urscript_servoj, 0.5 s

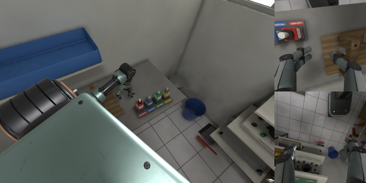R joints -6 77 124 76 -92 -57, 375 -403 368, 0 0 -100, 0 100 0, 126, tips 0 -75 146, 12 74 147, -12 74 147. L joints 1 29 101 27 -109 -25, 383 389 188, -15 4 -99, -86 49 15, 46, tips 0 32 146, 12 -31 147, -12 -31 147. Torso joints 924. Base. Head 40 55. Camera 107 47 875, 44 37 -82, 64 -77 0
servoj([-0.1015, 1.3372, 2.1578, 1.3218, -1.6142, -1.0014]) # right
rq_move(0) # right
set_thumb([0.000, -0.075, 0.146]) # right
set_index([0.012, 0.074, 0.147]) # right
set_middle([-0.012, 0.074, 0.147]) # right
servoj([0.0088, 0.5022, 1.7548, 0.4794, -1.8967, -0.4369]) # left
rq_move(163) # left
set_thumb([0.000, 0.032, 0.146]) # left
set_index([0.012, -0.031, 0.147]) # left
set_middle([-0.012, -0.031, 0.147]) # left
set_torso([0.924])
set_base([0.000, 0.000, 0.0000])
set_head([0.6962, 0.9613])

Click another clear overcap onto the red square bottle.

servoj([-0.0998, 1.3340, 2.1575, 1.3196, -1.6173, -1.0019]) # right
servoj([-0.0168, 0.5515, 1.5577, 0.4035, -1.8949, 0.4838]) # left
rq_move(160) # left
set_base([0.000, 0.000, 0.0001])
set_head([0.6938, 0.9614])
